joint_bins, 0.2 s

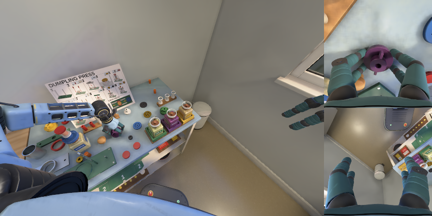R joints 0 110 30 116 -57 106 127, 343 -335 413, 0 0 -100, 0 100 0, 112, tips 19 -66 131, 19 66 131, -19 66 131, -19 -66 131. L joints 90 75 -126 108 -102 56 -49, 384 369 18, 0 0 -100, 8 -100 0, 48, tips 20 33 130, 19 -32 131, -19 -33 131, -19 34 131. Torso joints 759. Base. Head 12 50. Camera 128 16 635, 63 13 -77, 21 -98 0

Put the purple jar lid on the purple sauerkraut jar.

128 128 128 128 128 128 128 255 128 128 128 128 128 128 128 128 128 128 128 128 130 130 129 130 129 131 129 77 128 128 128 128 128 128 128 127 128 128 128 128 128 128 128 128 128 128
